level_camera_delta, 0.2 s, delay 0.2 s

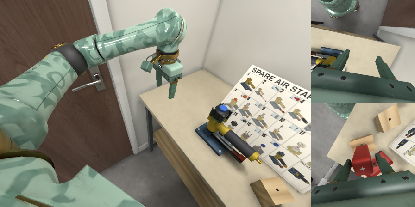R 458 373 -44, 0 100 0, 12 0 99, 66. L 35 327 381, 0 100 0, -52 0 85, 73. Base. Camera 571, 0 73 68, 100 0 0

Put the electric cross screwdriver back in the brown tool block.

R490434514500500500500 L500500500 B500500500
